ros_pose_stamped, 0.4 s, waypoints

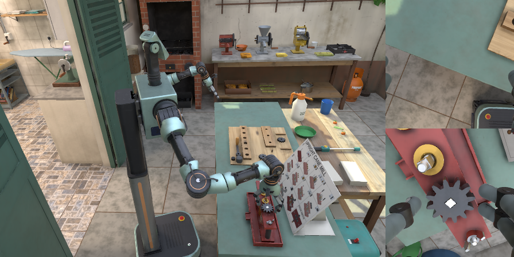R 441 -536 151, 2 -2 -100, 73 -69 3, 63, tips 0 -40 146, 12 39 147, -12 40 147. L 542 488 253, 44 0 -90, 0 -100 0, 126, tips 0 75 145, 12 -74 147, -12 -74 147. Base. Camera -74 -1253 1100, 20 82 -53, 96 -26 -4
right_pose: {position: {x: 0.4409, y: -0.5364, z: 0.1514}, orientation: {x: 0.918, y: 0.396, z: 0.006, w: 0.012}}
right_gripper: {position: 0.0628}
right_thumb: {thumb_x: 0.0000, thumb_y: -0.0404, thumb_z: 0.1459}
right_index: {index_x: 0.0115, index_y: 0.0392, index_z: 0.1469}
right_middle: {middle_x: -0.0115, middle_y: 0.0397, middle_z: 0.1466}
left_pose: {position: {x: 0.5417, y: 0.4880, z: 0.2532}, orientation: {x: 0.974, y: 0.000, z: 0.225, w: 0.001}}
left_gripper: {position: 0.1261}
left_thumb: {thumb_x: 0.0000, thumb_y: 0.0751, thumb_z: 0.1455}
left_index: {index_x: 0.0115, index_y: -0.0741, index_z: 0.1465}
left_middle: {middle_x: -0.0115, middle_y: -0.0741, middle_z: 0.1465}
base: {forward: 0.0000, left: 0.0000, turn_left: 0.000}

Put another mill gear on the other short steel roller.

right_pose: {position: {x: 0.4329, y: -0.5590, z: 0.1954}, orientation: {x: 0.817, y: 0.577, z: 0.000, w: 0.001}}
right_gripper: {position: 0.0650}
right_thumb: {thumb_x: 0.0000, thumb_y: -0.0415, thumb_z: 0.1460}
right_index: {index_x: 0.0115, index_y: 0.0406, index_z: 0.1470}
right_middle: {middle_x: -0.0115, middle_y: 0.0410, middle_z: 0.1466}
left_pose: {position: {x: 0.5416, y: 0.4879, z: 0.2535}, orientation: {x: 0.974, y: 0.000, z: 0.225, w: 0.001}}
base: {forward: 0.0002, left: 0.0002, turn_left: 0.000}
